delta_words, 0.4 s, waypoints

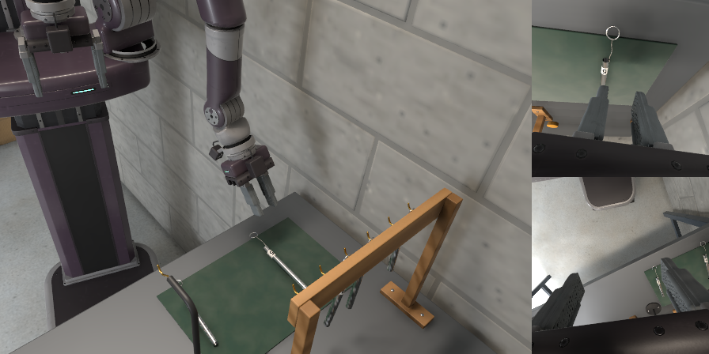R -312 432 715, 0 100 0, 92 0 39, 94. L 39 709 714, 41 85 -34, 76 -11 64, 30. Base. Camera 810, 4 66 75, 100 -6 0

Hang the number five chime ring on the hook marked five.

R right 0 tipaway 0 L left 28 down 50 away 13 tipaway 18 ccw 2 tipleft 23 B501500500
